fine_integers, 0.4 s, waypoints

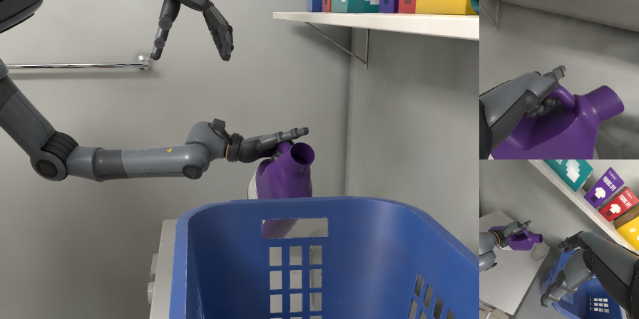R 554 -15 1358, 0 0 -100, 100 0 0, 96, tips 17 -13 122, 29 106 124, 6 107 125, -18 107 121. L 775 135 1100, 61 -63 -49, -79 -51 -34, 0, tips 68 -95 79, 24 -37 69, 6 -36 61, -13 -38 63. Camera 559 -998 1428, 8 96 -26, 100 -8 -1
55377,-1548,135760,-22196,-22223,24,9600,1683,-1268,12194,2905,10594,12350,560,10698,12462,-1797,10677,12109,77476,13503,109974,21016,-14336,14640,0,6757,-9486,7864,2407,-3664,6939,560,-3568,6064,-1300,-3830,6334

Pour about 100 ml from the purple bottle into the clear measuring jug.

55152,-1595,135865,-22200,-22225,2,9600,1682,-1267,12195,2905,10593,12351,560,10697,12462,-1797,10676,12109,81417,10846,110470,22419,-17730,12289,0,6711,-9544,7925,2407,-3675,6355,560,-3821,5644,-1299,-4004,5793
